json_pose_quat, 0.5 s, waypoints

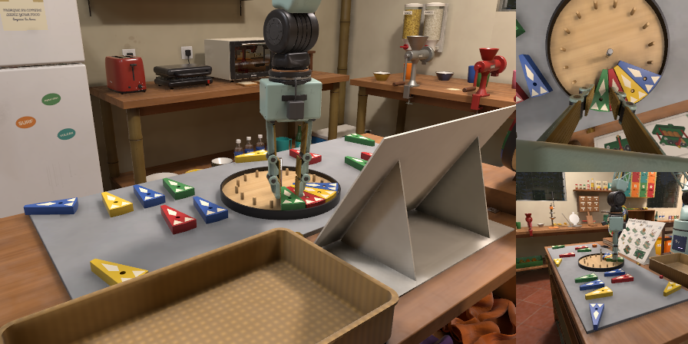R 702 7 68, 0 0 -100, -44 -90 0, 39. Base. Camera 6 592 431, 76 -55 -34, -59 -81 -1
{"arm": {"position": [0.702, 0.007, 0.068], "rotation": [0.001, 0.974, -0.227, 0.001], "gripper": 0.039}, "base": [0.000, 0.000, 0.000]}

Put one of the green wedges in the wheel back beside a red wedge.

{"arm": {"position": [0.702, 0.007, 0.067], "gripper": 0.062}, "base": [0.000, 0.001, 0.000]}
